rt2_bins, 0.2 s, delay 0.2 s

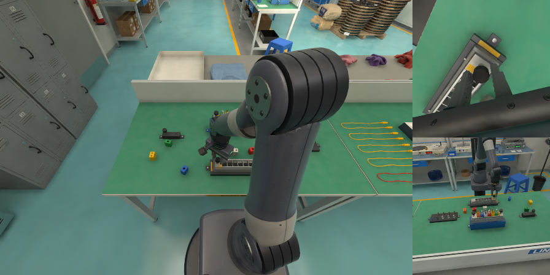R 384 100 90, -1 0 -100, 61 80 0, 31. Base. Head 0 52. Camera 16 154 713, 62 0 -78, 0 -100 0

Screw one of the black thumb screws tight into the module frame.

0 128 128 128 128 128 128 254 128 128 128 128 128
